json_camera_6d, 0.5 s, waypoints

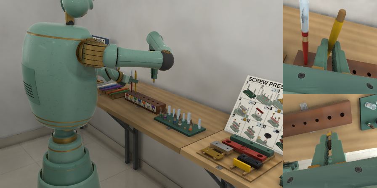R 71 -98 1637, -1 94 33, 63 26 -73, 8. L -37 -80 1783, 72 17 67, 62 26 -74, 10. Base. Camera 647, 1 -94 -33
{"right": {"position": [0.071, -0.098, 1.637], "rotation": [0.779, -0.200, 0.595, 0.627, 0.264, -0.733], "gripper": 0.008}, "left": {"position": [-0.037, -0.080, 1.783], "rotation": [0.301, -0.950, -0.086, 0.621, 0.264, -0.738], "gripper": 0.010}, "base": [0.000, 0.000, 0.000]}

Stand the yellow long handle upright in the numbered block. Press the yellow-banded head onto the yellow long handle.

{"right": {"position": [0.071, -0.098, 1.637], "rotation": [0.779, -0.200, 0.595, 0.627, 0.263, -0.733], "gripper": 0.000}, "left": {"position": [-0.037, -0.067, 1.787], "rotation": [0.301, -0.950, -0.086, 0.621, 0.264, -0.738], "gripper": 0.000}, "base": [0.000, 0.000, 0.000]}
